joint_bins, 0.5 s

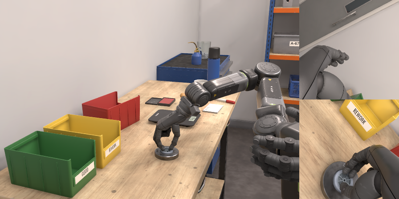R joints 72 134 -61 134 -93 51 -143, 273 -505 35, 1 -1 -100, 91 -42 1, 16, tips 16 33 123, 24 64 125, 7 64 125, -10 40 66, -22 39 60. L joints 85 32 -12 144 54 -97 146, 385 103 352, 40 -91 13, -91 -38 17, 96, tips 15 12 123, 21 -106 124, 4 -106 125, -13 -107 122, -28 -104 102. Torso joints 181. Camera 756 451 545, -38 -88 -29, -92 40 -1

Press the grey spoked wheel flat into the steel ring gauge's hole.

128 129 135 126 135 132 124 118 126 112 129 128 139 128 127 138 128 128 128 128 128 128 128 128 128 128 128 128 128 128 255 128 128 128 128 128 128 128 128 128 128 128 128 128 128 128 128
